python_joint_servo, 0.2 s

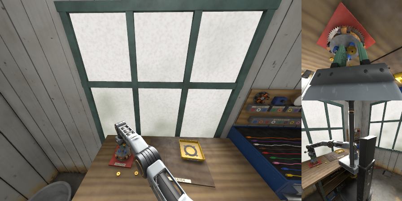R joints -38 74 30 0 74 169, 574 404 96, 3 2 -100, 76 -65 1, 32. Torso joints 574. Base. Camera 31 170 771, 89 3 -46, 4 -100 0
arm.servo_j([-0.666, 1.295, 0.518, -0.001, 1.291, 2.945])
arm.gripper.move(0.032)
torso.move(0.574)
base.move(0.000, 0.000, 0.000)

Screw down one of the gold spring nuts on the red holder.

arm.servo_j([-0.666, 1.298, 0.515, -0.001, 1.291, 2.937])
